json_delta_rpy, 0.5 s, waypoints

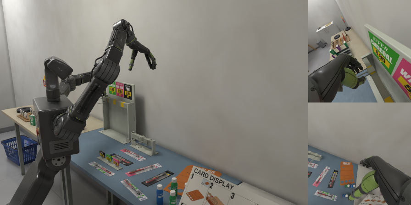R 440 -118 651, 0 0 -100, 100 0 0, 96, tips 15 -12 123, 21 106 124, 4 106 125, -13 107 122, -28 104 102. L 494 731 327, 26 2 -96, 21 -98 4, 20, tips 15 -29 124, 21 -65 126, 4 -64 125, -13 -65 122, -28 -67 109. Base. Camera -167 -1473 863, 43 86 -26, 89 -45 -1

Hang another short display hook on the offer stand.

{"right": {"position": {"x": 0.0, "y": -0.3, "z": -0.1}, "rotation": {"roll": 0.1, "pitch": 0.0, "yaw": 0.0}}, "left": {"position": {"x": 9.4, "y": -98.1, "z": -1.5}, "rotation": {"roll": -0.6, "pitch": 4.5, "yaw": 1.4}, "thumb": {"thumb_x": 0.1, "thumb_y": 0.1, "thumb_z": -0.1}, "middle": {"middle_x": 0.0, "middle_y": -0.1, "middle_z": 0.0}, "ring": {"ring_x": 0.0, "ring_y": -0.7, "ring_z": 0.0}, "little": {"little_x": -0.1, "little_y": -0.1, "little_z": 0.0}}, "base": {"forward": 0.0, "left": -0.2, "turn_left": 0.0}}
